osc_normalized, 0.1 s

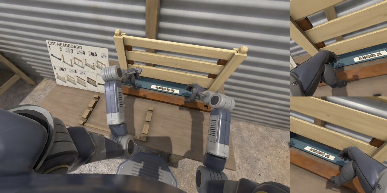R 542 -125 803, 10 40 -91, 99 0 11, 72, tips 15 3 124, 21 90 126, 4 91 125, -12 91 122, -27 93 108. L 531 180 842, 9 -31 -95, -98 -21 -3, 72, tips 15 -3 124, 21 -90 125, 4 -90 125, -12 -91 122, -28 -92 108. Base. Camera 101 17 1380, 53 14 -83, 25 -97 0

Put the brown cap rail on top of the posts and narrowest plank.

[-0.001, 0.003, -0.051, 0.000, 0.000, 0.000, -0.50, 0.000, 0.000, 0.000, 0.000, 0.000, 0.000, 0.000, 0.000, 0.000, 0.000, 0.000, 0.000, 0.000, 0.000, 0.000, 0.004, -0.003, -0.103, -0.024, -0.028, -0.078, -0.51, 0.000, 0.000, 0.000, 0.000, 0.000, 0.000, 0.000, 0.000, 0.000, 0.000, 0.000, 0.000, 0.000, 0.000, 0.000, 0.000, 0.000, 0.000]
